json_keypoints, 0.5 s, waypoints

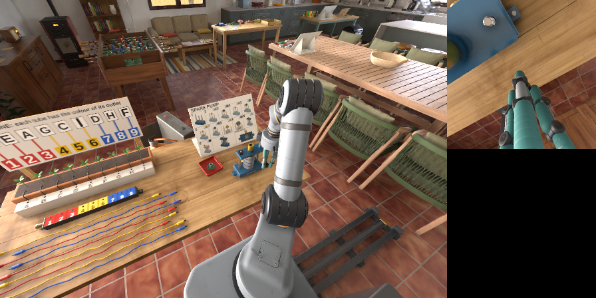R 439 -312 131, 0 0 -100, 20 -98 0, 25. Camera 13 133 806, 64 -31 -70, -44 -90 0
{"arm": {"points": [439.3, -312.0, 251.2, 435.0, -289.9, 131.2, 443.9, -334.1, 131.2]}}

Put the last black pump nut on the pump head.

{"arm": {"points": [499.7, -324.6, 329.2, 483.1, -318.7, 209.2, 516.3, -330.4, 209.2]}}
